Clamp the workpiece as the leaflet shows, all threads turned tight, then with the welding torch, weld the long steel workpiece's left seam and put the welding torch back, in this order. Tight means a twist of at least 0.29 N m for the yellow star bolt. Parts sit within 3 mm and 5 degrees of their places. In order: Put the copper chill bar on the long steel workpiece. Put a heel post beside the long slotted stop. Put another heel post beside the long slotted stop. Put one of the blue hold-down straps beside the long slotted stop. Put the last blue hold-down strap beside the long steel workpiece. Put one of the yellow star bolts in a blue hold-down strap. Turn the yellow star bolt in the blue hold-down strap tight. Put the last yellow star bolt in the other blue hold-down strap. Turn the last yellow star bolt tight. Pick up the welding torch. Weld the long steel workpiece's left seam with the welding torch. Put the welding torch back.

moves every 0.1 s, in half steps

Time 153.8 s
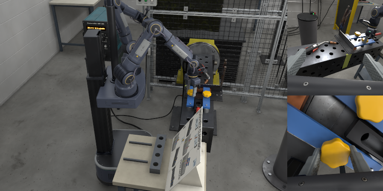C533 R573750638500600500540500408053e514640648 L525686764573530439438494422110e442630744

R498500499500590500500
R498500499500548500500
R498500499500516500500
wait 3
R498500499500506500513
hold
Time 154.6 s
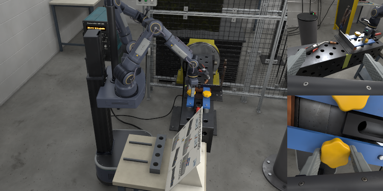C533 R573750638500600500512500401053e514642653 L525686764573530439438494422110e442630744

hold
hold
hold
R498498499
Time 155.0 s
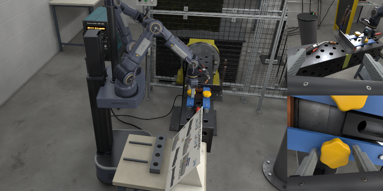C533 R573750638500600500510500401066e514642653 L526686764573530439438494422110e442630744

hold
hold
hold
R498500499500454500500 L518510495503504499460
R498500499500408500500 L539522492504510501460
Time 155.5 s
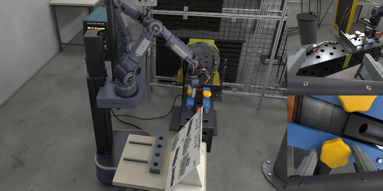C533 R573750638500600500530500405066e514642652 L528687763572530438436494423110e443629745

R498498499500384500500 L564536487506516502460
R498498499500384500500 L578542487509518501500
R498498499500384500500 L586548485511520502465
R498496499500390500500 L588550483511520502500
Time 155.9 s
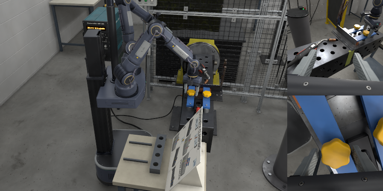C533 R573750638500600499591500459066e514640642 L545697761562536430426497433063e460628758

R498482499501424498500 L588548483509520501500
R500466500502458494500 L586548485510520499500
R498452506504472491500 L586550485512520500500
R497446515505470489500 L586548485511520502500
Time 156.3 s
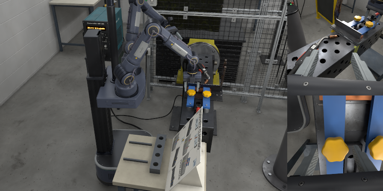C533 R573742639505600502600495492066e510636635 L564707758551541424417501445062e483631766

R492454533508466488500 L588548486509520501500
R490468551508466488500 L588550486509520501500
R489478564506466487500 L587550488512520500500
R489482572506464487500 L588548486512520500500
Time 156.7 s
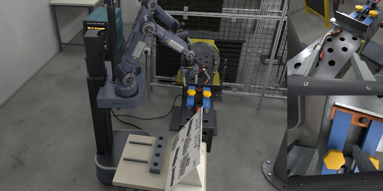C533 R572736650513599509597486517066e503632632 L582718755538547421409504459062e505640769

R486482572505464489500 L587548488509520501500
R487482571505464489500 L587548488509520501500
R488482573506464487500 L587548488511520502500
R486484572508466488500 L577542488510518499500
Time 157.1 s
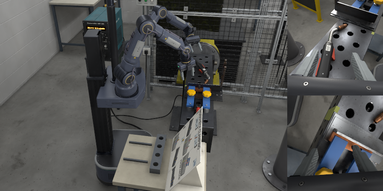C533 R570733664517597515590478538066e499631632 L599727753526553419404504472062e525654769

R484484571508466488500 L560532489507512500500
R486484565506468487500 L539522495506508499500
R489486550504474491500 L521510497503504499500
R491490535503482495500
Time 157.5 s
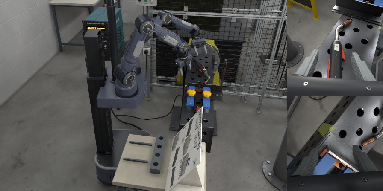C533 R568730677521595523577469556066e498630633 L608733751520556419402505479062e534664768

R495494518
hold
hold
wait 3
R498500496 L497496498
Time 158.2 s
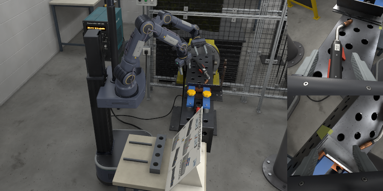C533 R567730680521595525575468559066e498630633 L609733751520556419402505479062e534664768

hold
L497496498
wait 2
L497518493
L498540492
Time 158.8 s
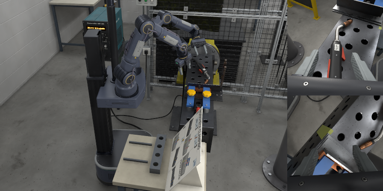C533 R567730679521595525575468559066e498630633 L608734751520556419402505479062e534664768

L499566487
L499578487
L499584487
L498580492
